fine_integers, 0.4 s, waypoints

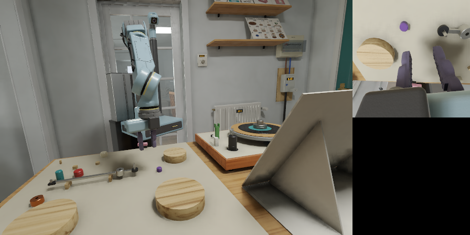R 534 -274 107, 0 0 -100, -24 -97 0, 31. Base. Camera 968 -548 287, -73 65 -19, 67 74 -5
53351,-27443,10661,-31164,3731,24,3077,0,0,0

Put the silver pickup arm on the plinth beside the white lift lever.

51398,-30568,9720,-31207,-3347,47,3076,-5,-9,0
